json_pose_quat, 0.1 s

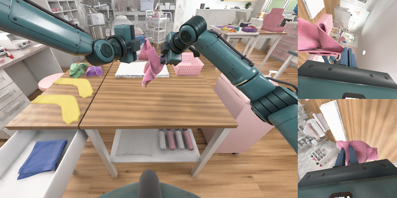R 649 -61 1070, 66 32 -68, -71 -1 -70, 13. L 618 27 1162, 86 -51 -3, 5 2 100, 2. Base. Head 0 40. Camera 114 0 1281, 77 0 -64, 0 -100 0
{"right": {"position": [0.649, -0.061, 1.070], "rotation": [0.369, -0.692, 0.599, -0.161], "gripper": 0.013}, "left": {"position": [0.618, 0.027, 1.162], "rotation": [0.613, 0.617, 0.369, 0.328], "gripper": 0.002}, "base": [0.000, 0.000, 0.000], "head": [0.002, 0.700]}

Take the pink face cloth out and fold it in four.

{"right": {"position": [0.649, -0.060, 1.068], "rotation": [0.371, -0.692, 0.598, -0.162], "gripper": 0.008}, "left": {"position": [0.618, 0.027, 1.164], "gripper": 0.000}}
